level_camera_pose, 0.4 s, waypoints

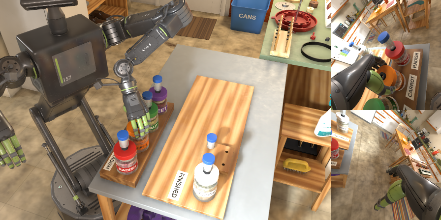R -446 710 609, 0 100 0, 65 0 -76, 96, tips 15 -12 123, 21 106 124, 4 106 125, -13 107 122, -28 104 102. L -120 855 834, 1 100 0, -42 0 91, 71, tips 15 -6 124, 21 -90 126, 4 -93 125, -13 -91 121, -28 -89 109. Base. Camera 991, 0 68 74, 100 0 0
R389678402500600500565500424096t500500500i500500500m500500500r500500500l500500500 L470714459501600500458500591071t500500500i500500500m500500500r500500500l500500500 B500500500

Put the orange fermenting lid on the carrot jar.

L470715461501600501518499598055t499477498i500506500m501512499r501506500l500499500 B500500499
